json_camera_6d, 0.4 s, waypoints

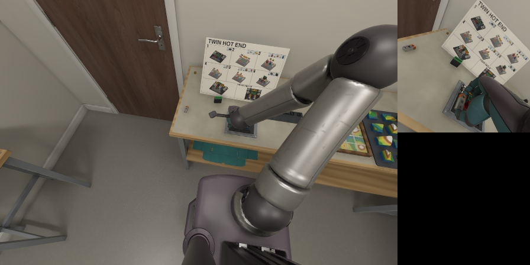R 153 -54 825, 0 47 88, 16 -87 46, 20, tips 15 23 124, 15 72 125, 7 45 63, -10 42 57, -22 41 52. Base. Camera 791, 0 -47 -88
{"arm": {"position": [0.153, -0.054, 0.825], "rotation": [-0.987, -0.138, 0.077, 0.158, -0.873, 0.462], "gripper": 0.020, "thumb": [0.015, 0.023, 0.124], "index": [0.015, 0.072, 0.125], "middle": [0.007, 0.045, 0.063], "ring": [-0.010, 0.042, 0.057], "little": [-0.022, 0.041, 0.052]}, "base": [0.000, 0.000, 0.000]}

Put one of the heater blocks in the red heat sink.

{"arm": {"position": [0.210, -0.076, 0.825], "rotation": [-0.984, -0.149, 0.093, 0.175, -0.870, 0.460], "gripper": 0.005, "thumb": [0.016, 0.045, 0.119], "index": [0.018, 0.050, 0.119], "middle": [0.007, 0.045, 0.063], "ring": [-0.010, 0.042, 0.057], "little": [-0.021, 0.042, 0.051]}, "base": [0.000, 0.000, 0.000]}
